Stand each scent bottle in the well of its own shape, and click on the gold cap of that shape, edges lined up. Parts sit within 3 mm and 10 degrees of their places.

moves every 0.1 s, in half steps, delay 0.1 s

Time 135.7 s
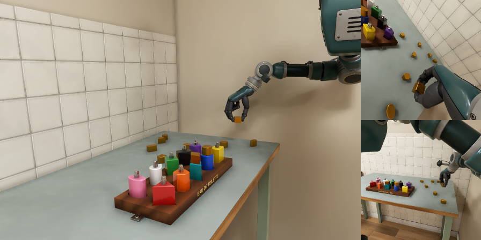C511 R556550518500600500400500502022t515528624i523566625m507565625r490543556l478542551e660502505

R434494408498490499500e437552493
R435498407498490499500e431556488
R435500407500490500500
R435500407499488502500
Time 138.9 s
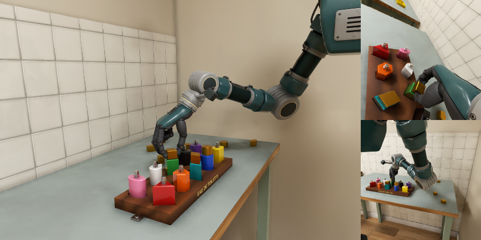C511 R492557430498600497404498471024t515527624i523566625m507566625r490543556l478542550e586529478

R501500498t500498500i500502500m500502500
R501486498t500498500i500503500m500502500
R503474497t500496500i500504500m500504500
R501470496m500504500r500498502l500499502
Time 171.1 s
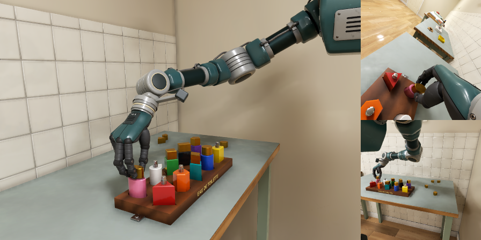C511 R473557396504600496448499415021t515527624i524563626m506565625r490543556l478542551e546497469

R501470498i500507499r500497503
R503474500t500498500r500498506l501498505
R503484500i500501500r500499504l501499504
Rm500501500r500500503
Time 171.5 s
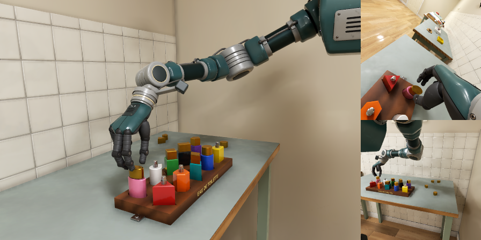C511 R473552396503600496448499415031t515523624i524570625m506569625r490540560l478540554e545495471

Rr500500502l500500502
Rr500500502
R501500496r500500502l500500502
R498498490502500501500r500500502
R493498483503500503500r500500502l501500502
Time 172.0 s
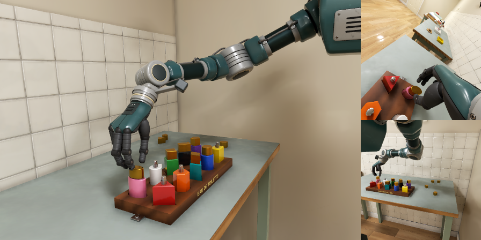C511 R473552396504600496448499415031t515524624i524570626m506570625r490540564l478539557e545494471

R491498479505500504500r500500502
R491500479506500505500
R495504485l500500501
R498508490
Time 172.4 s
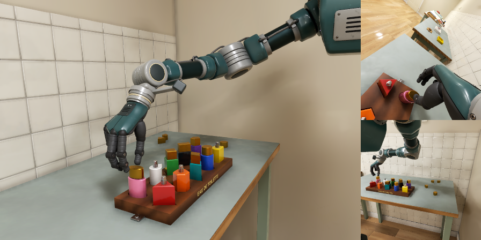C511 R470552392501600500448500415031t515524624i524570626m506570625r490540566l479539559e543493467

R501514496502500501500
R501522498
R503532500
R502538501
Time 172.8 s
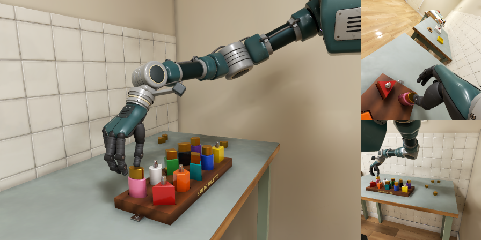C511 R470553391500600500448500415032t515522624i524570626m506570625r490540566l478539559e543493465

R502540501t500502501
hold
hold
Rt501503501
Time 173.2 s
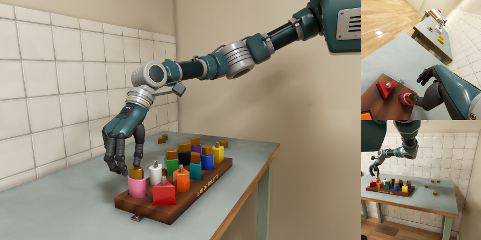C511 R470553390500600501448501415033t514522624i524570626m506570625r490540566l478539559e542493463

R502536504t501504501
R503522505t501505501
R502504507
R501488520496504502500
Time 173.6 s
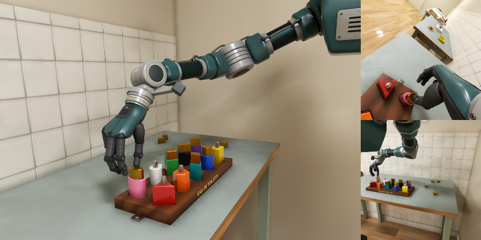C511 R470553391501600502448502415031t515524625i524570626m506570625r490540566l478539559e542493464

R504472538497510503500t501501500i500502499m500502500
R508468568499518502500t500494500i500506500m500505501e518486571
R511476591499526502500t500493499m500505500e524486582
R509488606500532500500
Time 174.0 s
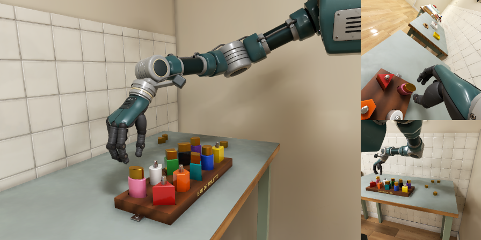C511 R470548401501600501440502420036t516523625i524573625m506573625r490540566l478539559e544492473

R506494609500536500500
R505498607500540500500
R505500607500542500500t500499500
R506500609500544500500
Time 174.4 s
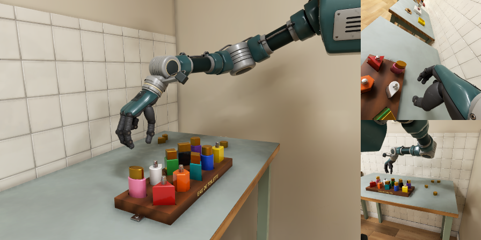C511 R471547428501600501418501443041t515519624i524576626m506575625r490540566l478539559e555491494

R506500609500548500500
R506500606503550500500
R504500605503550500500e535496539
R504500605500550500500
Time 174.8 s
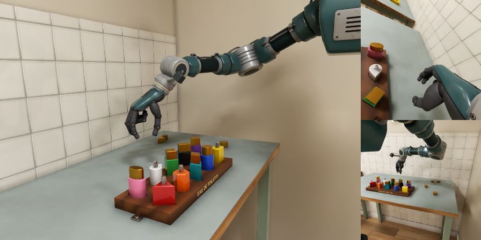C511 R472547448501600501404501471042t515518624i524576626m506575625r490540566l478539559e562492502

R505500607500552500500
R506500609500552500500
R505500607502552501500
R504500605502552501500
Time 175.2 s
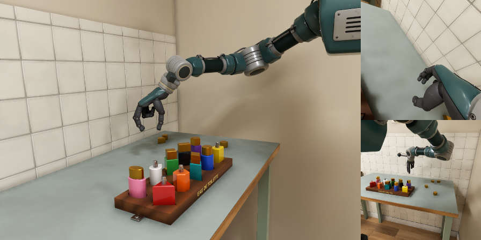C511 R473547472501600500400501509042t515518624i524576626m506575625r490540566l478539559e570492508

R504500605500552500500e515494513
R506500606500550500500e511492512
R505498607501548498500e508492509
R506500606501546498500e503496505
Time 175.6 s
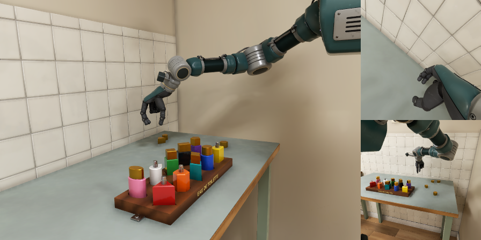C511 R473547495501600499411501545042t515518624i524576626m506575625r490540566l478539559e574491512

R505500607502544501500e500494503
R504510605502542501500e496496499
R506520600502538501500e490500494
R505540592500534500500e485508484
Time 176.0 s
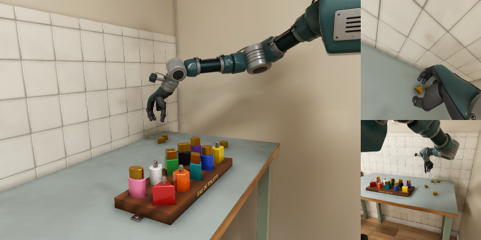C511 R474550521500600500432501573042t515518624i524576626m506575625r490540566l478539559e574490512

R506558579500530500500e477514475
R505568552502522501500e474518472
R503566527502516501500
R501550508
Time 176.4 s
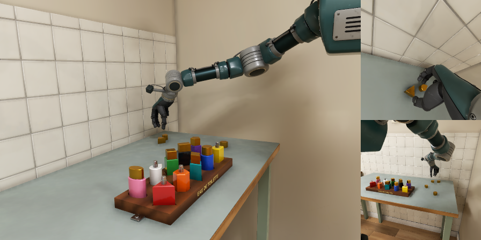C511 R474562534500600499445501583042t515518624i524576626m506575625r490540566l478539559e571493509

R500532500
R501514498503500500500
R503504497
hold
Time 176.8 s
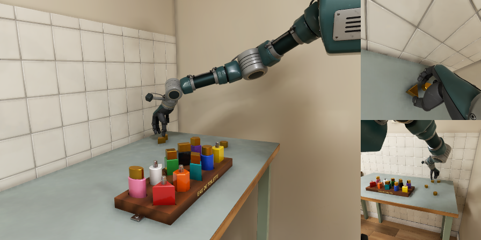C511 R474568535500600500447500585042t515518624i524576626m506575625r490540566l478539559e568495505

hold
hold
hold
R500498494
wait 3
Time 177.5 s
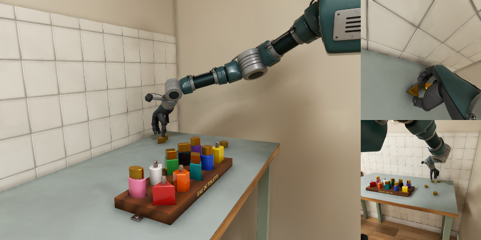C511 R474568534500600500447500585042t515518624i524576626m506575625r490540566l478539559e568495505

hold
Re501514490
Re502526483
Re501532474
Re500530473
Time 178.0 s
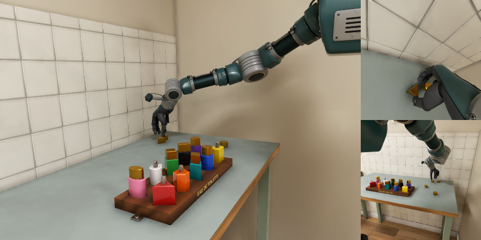C511 R474568535500600500447500585042t515518624i524576626m506575625r490540566l478539559e569500502

R502500494e498528472
Re497526470
R501500496e495526469
R503500497500500500500e492524469
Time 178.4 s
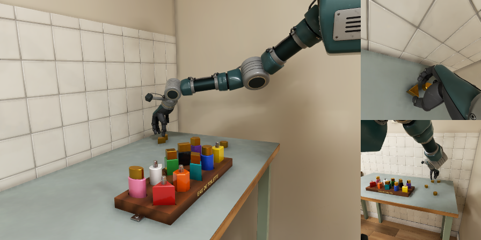C511 R474567534500600500447500585042t515518624i524576626m506575625r490540566l478539559e569506496

Re491520468
Re488518465
Re486516464
R501500496e486514464
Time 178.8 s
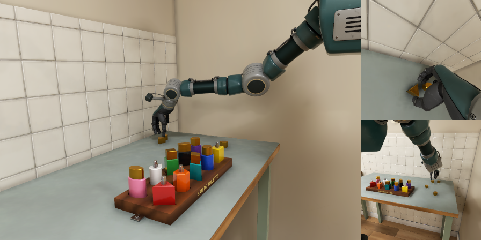C511 R474567535500600499447501585042t515518624i524576626m506575625r490540566l478539559e568510491

Re483510464
R501500496
Re492500488
hold
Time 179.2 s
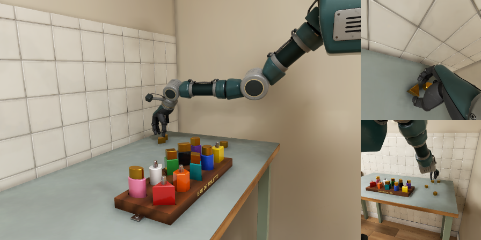C511 R474568534500600499447501585042t515518624i524576626m506575625r490540566l478539559e566513485

R503498497
hold
hold
R501512498
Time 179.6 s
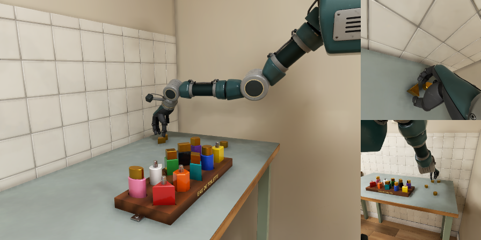C511 R474568534500600500447500585042t515518624i524576626m506575625r490540566l478539559e566513484

R500530500t500501500i500498499
R500536500t500506500i500492499m500494500
R501530498t500511500i500488500m500489500
R503518497t500511500i500489500m500489500
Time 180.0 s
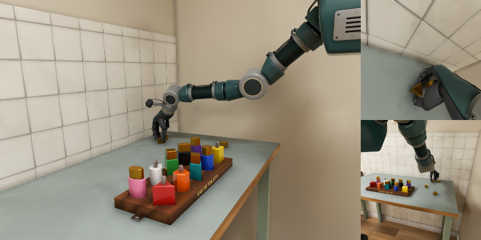C511 R474575535500600500447500585030t515524624i524568625m506570625r490540566l478539559e564512484

Rt500510500i500489500m500488500
Rt500504500i500498500m500495500
Rt500497500i499501500m500495500
Rt500505499i499497499m500499499
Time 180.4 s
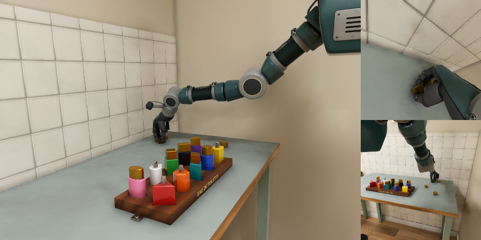C511 R474575535500600500447500585020t515528625i525563626m506563626r490540566l478539559e564512483

Rt501511497i499493498m500496498r500500497l501500498
Rt501513497m500497498
Rm500495498r500500497l501500497
Rt501512497r500500497
Ri498494498l501500498
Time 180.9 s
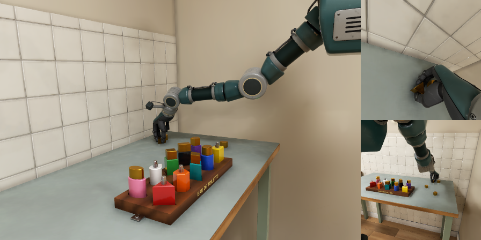C511 R474575535500600500447500585019t515528624i525562625m506562625r490540563l479539557e564512483

Ri498493498r500500497l500500498
Rt501512497r500500497l500500498
Rt501513497m500494498l500500498
R503480497r500501497l500501498
R502456494l500501498
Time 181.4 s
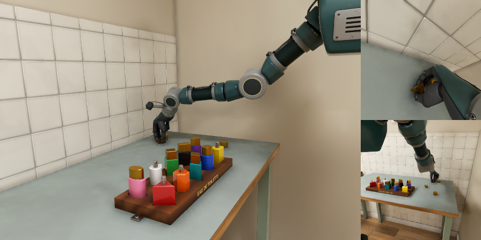C511 R474574535500600500447500585018t515529624i524562625m506562625r490540559l479540553e564512483

R502426486500496500500t501513496
R502404473500488500500t501514496i499492498r500501499l500501499
R506398457500482500500t501515496m500493497l500501499e524510515
R507406437501478498500r500501499e531502535
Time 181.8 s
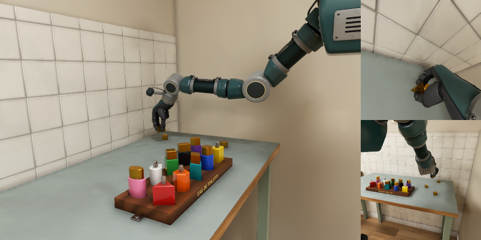C511 R474559531499600500443500582018t515529624i524562626m506562626r490541557l478541552e567515484

R508428417501474498500r500501499e534498543
R510452400498470499500e530504526
R512474389498468499500e526516501
R510488382498466499500
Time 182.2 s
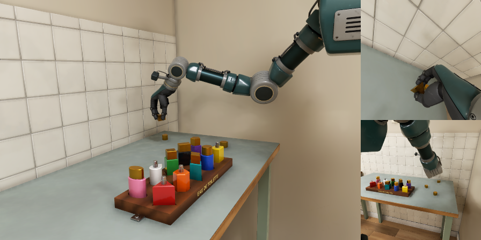C511 R477545511500600500426500567018t515529624i525562626m506562625r490542556l478541551e576517490

R510498382498464499500
R510500384500464500500
R510500384500462500500
R510500384500462500500e507504501
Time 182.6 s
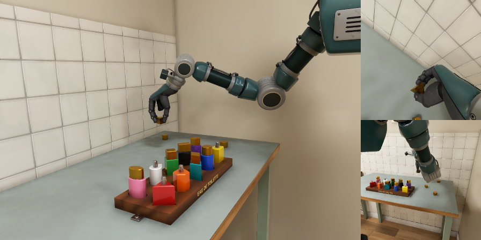C511 R479545489500600500412500548018t515529624i525562626m506562625r490542556l478541551e579521486

R510500384498462499500e502496510
R512500386498462499500e498500499
R512498383498460499500e492502491
R510498382500460500500e486492501
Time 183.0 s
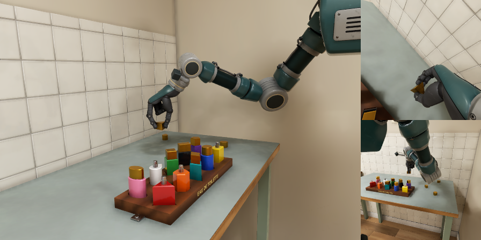C511 R482545462500600500402500518018t515529624i525562626m506562625r490542556l478541551e580523485

R510500384499460502500e481490497
R511500387498462499500
R510500384498464499500
R512500383500464500500
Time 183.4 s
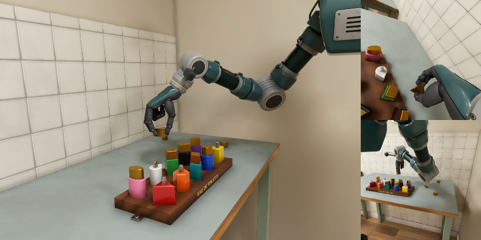C511 R484544441501600500400501493018t515529624i525562626m506562625r490542556l478541551e577522483

R512500383500464500500
R512500386500466500500
R512500386499470502500
R510502384499472502500
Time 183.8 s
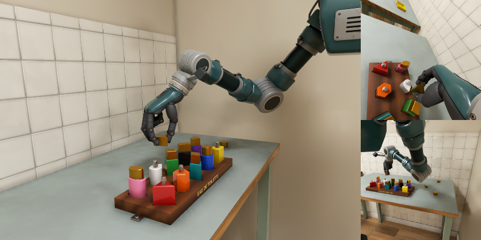C511 R486545416500600501405500468018t515529624i525562626m506562625r490542556l478541551e571522475

R510504384498474499500e459482465
R511506390498478499500e446462482
R509514410500484500500e449458495
R508524433500488500500e459462499
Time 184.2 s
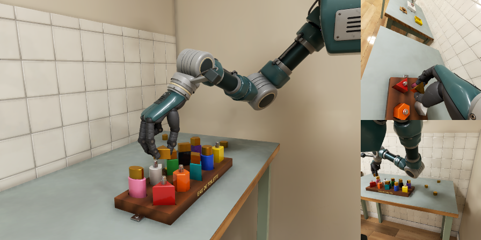C511 R489546393500600500413500451018t515529624i525562626m506562625r490542556l478541551e563518467

R506528460e475474502
R502524486e489486506
R501516498499500502500e498494509
hold
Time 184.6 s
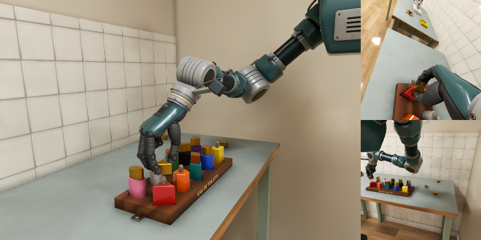C511 R489551386500600501415501448018t515529624i525562626m506562625r490542556l478541551e557513467

hold
hold
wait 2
R502500501
hold
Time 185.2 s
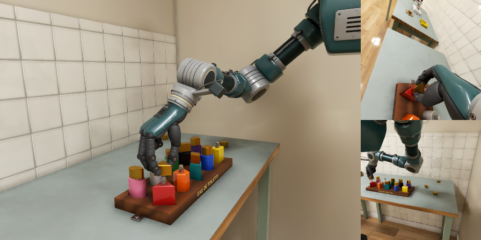C511 R489552386500600500415500448018t515529624i525562626m506562625r490542556l478541551e557512467

R503500500
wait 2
R503504500503504500500
R503508500503508500500e493492499
R503516497503506500500e490490502
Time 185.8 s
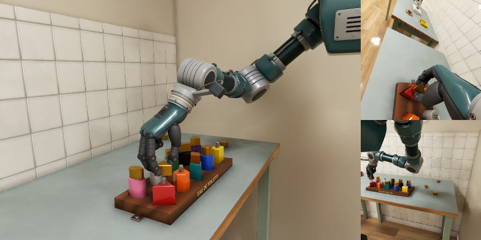C511 R489552386500600501414500449018t515529624i525562626m506562625r490542556l478541551e557513467

R501522498e493490505
R501522498e496492505
R501518498t501511497i498494498m500495498r500501500e495492506
R503510500t500504499i499498499m500498499e496496505
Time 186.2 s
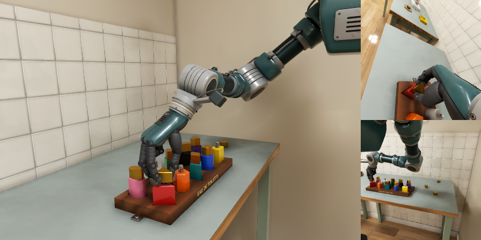C511 R490557386500600502413501451018t515529624i525562626m506562625r490542556l478541551e555510468

R503504500t500499500i500501500m500501500r500499500
Rt500499500i500501500m500501500r500499500
R501498498t500498500i500502500m500502500
R501486498t500498500i500503500m500503500
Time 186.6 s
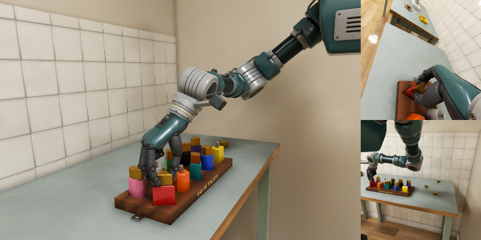C511 R490557386500600502413501451021t515527624i525564626m506563625r490542556l478541551e555510468

R501474498t500495500i500507500m500507500r500500501l500499501e485480508
R501470498t500492500i499512500m500512500r500498503l501498503e481470513
R501474498t500494500i499508500m500508500r500499506l501498505e482472511
R501484498r500499504e489484506
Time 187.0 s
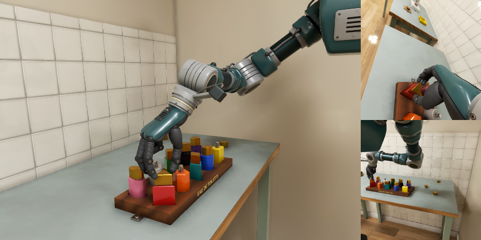C511 R490553386500600502413501451037t515521624i524573626m506573626r491540558l478540553e552507470

Ri500499500r500500503e496494502
Rm500499500r500500502l500500502
hold
R501500498r499500502l500500502
R494500495r499500502l500500502
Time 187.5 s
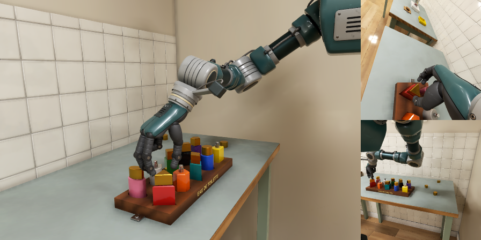C511 R490551386500600502413501451040t515519624i524574626m506574625r491540563l479539557e551505471

R485500490499500502500r500500502
R479498487497500500500r500500502
R481500486497500500500
R485502490
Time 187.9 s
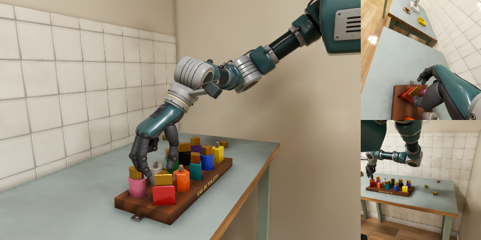C511 R487551384500600501413501451039t515519624i524574626m506574625r490540565l478539559e550504468

R492508493
R498514496
R501522498t501501500
R502532501
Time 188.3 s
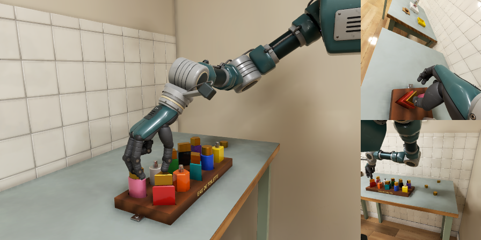C511 R484552383500600500413500451041t514518624i524574626m506574625r490540566l478539559e549504466

R502540501t502503500
R503540503
R502540504t504504501
hold
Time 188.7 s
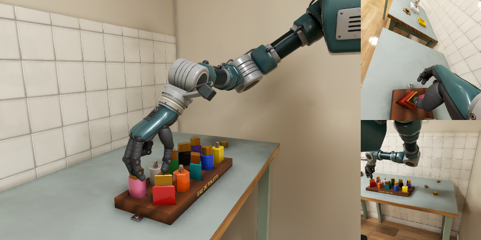C511 R484553382501600500413501450041t512518623i524574626m506574625r490540566l478539559e549504465

Rt505504501
R502536504t506505501
R503522505t506506501
R503504508t506506501
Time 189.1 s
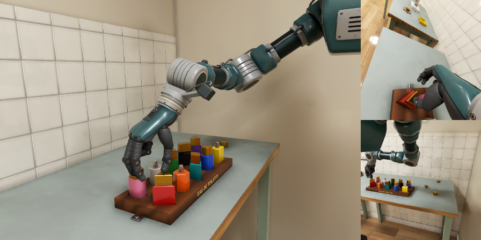C511 R484553382502600501413502450041t513518624i524574626m506574625r490540566l478539559e549504464

R508488518497498503500t506505501
R518474534497496503500t505503501i500501500m500501500e511490552
R531470562497492503500t499498500e518486577
R543478585499488502500t497496500
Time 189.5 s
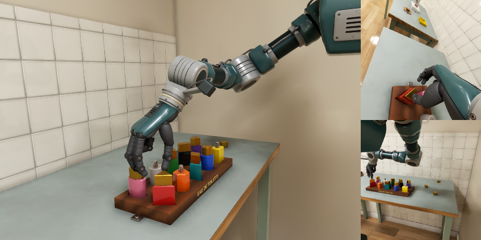C511 R486550386502600501414502449035t519523625i524574626m506574625r490540566l478539559e550503470

R546488596500484500500t496496499
R545492598500482500500
R545498598500480500500
R546500596501480498500
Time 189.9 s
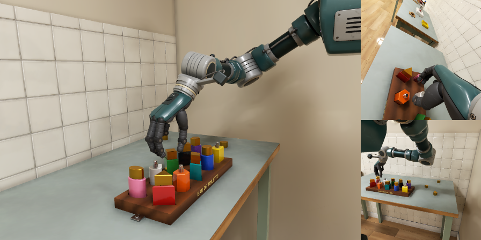C511 R494547406501600500420501440040t515519624i524575626m506575625r490540566l478539559e559501490

R546500596501480498500e563468584
R545500595500478500500e564462579
R544500596498476499500
R545500595498476499500
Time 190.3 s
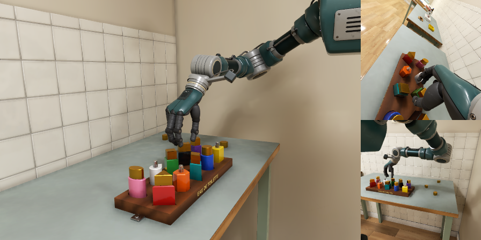C511 R504547427500600501430501429041t515519624i524575626m506575625r490540566l478539559e572495509

R544500596500476500500
R545500595501476498500
R544500596501476498500
R544500596500476500500
